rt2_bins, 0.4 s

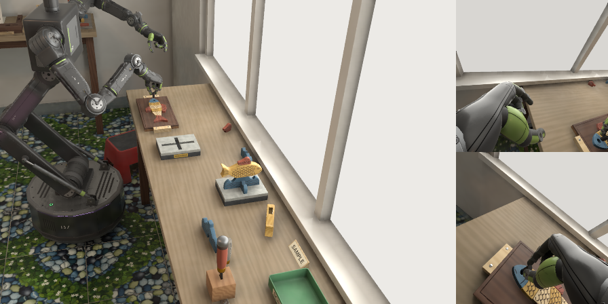R 453 23 75, -5 11 -99, 90 43 0, 1, tips 16 35 125, 16 57 126, 6 44 68, -9 41 60, -21 40 54. L 453 308 188, 19 -71 -68, -97 -25 0, 34, tips 15 -13 125, 15 -81 125, 6 -43 74, -10 -40 66, -21 -39 59. Base. Camera 740 -2136 1105, 4 84 -54, 100 -2 4

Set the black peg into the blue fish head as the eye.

0 128 128 127 128 128 128 255 126 128 128 128 127 128 128 128 128 128 128 128 128 128 128 128 128 128 128 128 128 165 128 128 128 128 128 128 128 128 128 128 128 128 128 128 128 128 128 128
